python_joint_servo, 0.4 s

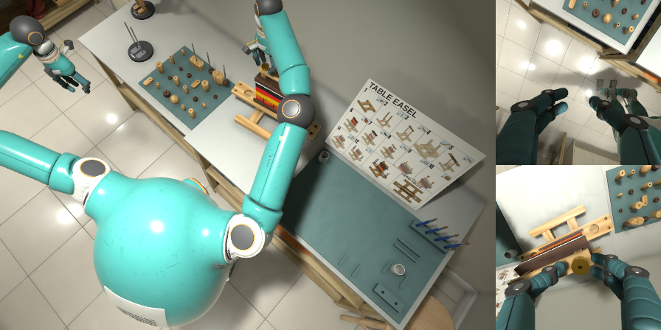R joints 135 39 -94 47 -64 99 163, 621 -104 288, 1 0 -100, 60 80 0, 36, tips 0 -27 145, 12 26 147, -12 26 146. L joints 80 121 -35 110 -59 104 -67, 341 441 302, 0 0 -100, 0 -100 0, 30, tips 0 25 146, 12 -23 147, -12 -23 147. Torso joints 416. Base. Camera -25 -278 1102, 33 13 -93, 32 -95 -2
right.servo_j([2.352, 0.674, -1.648, 0.819, -1.110, 1.720, 2.850])
right.gripper.move(0.036)
right.move_thumb(0.000, -0.027, 0.145)
right.move_index(0.012, 0.026, 0.147)
right.move_middle(-0.012, 0.026, 0.146)
left.servo_j([1.391, 2.115, -0.618, 1.922, -1.023, 1.809, -1.168])
left.gripper.move(0.030)
left.move_thumb(0.000, 0.025, 0.146)
left.move_index(0.012, -0.023, 0.147)
left.move_middle(-0.012, -0.023, 0.147)
torso.move(0.416)
base.move(0.000, 0.000, 0.000)

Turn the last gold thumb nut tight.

right.servo_j([2.353, 0.659, -1.612, 0.775, -1.134, 1.754, 2.515])
left.servo_j([1.391, 2.114, -0.618, 1.922, -1.023, 1.809, -1.167])
